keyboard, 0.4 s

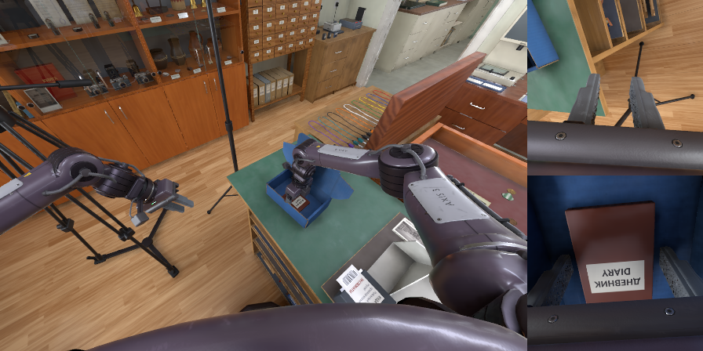R 143 720 452, 0 100 0, 75 0 66, 87. L -249 536 308, 47 87 17, -85 49 -19, 30. Base. Camera 740, 0 78 63, 100 0 0

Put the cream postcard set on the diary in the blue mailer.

R> d1 r77 s1
